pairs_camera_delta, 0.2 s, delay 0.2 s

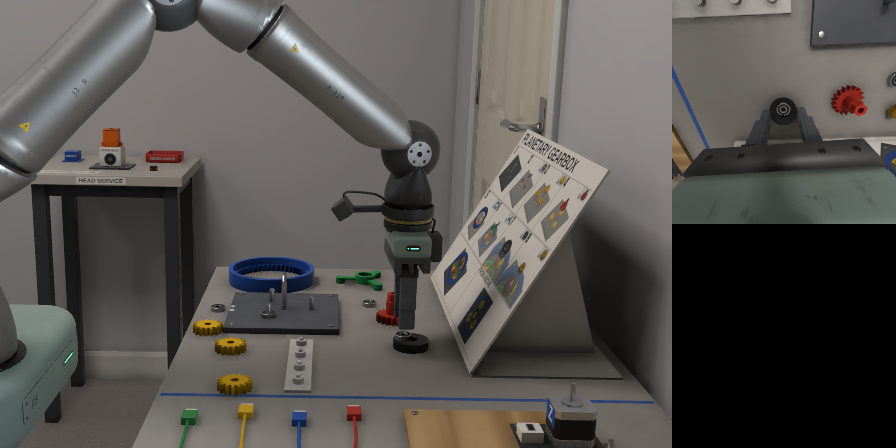R 92 122 1153, -2 97 23, -6 -23 97, 38. Base. Camera 422, 2 -97 -22

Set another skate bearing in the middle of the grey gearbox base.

position x=+0 y=+21 z=+5 | base forward=+0 left=+0 turn_left=+0.0
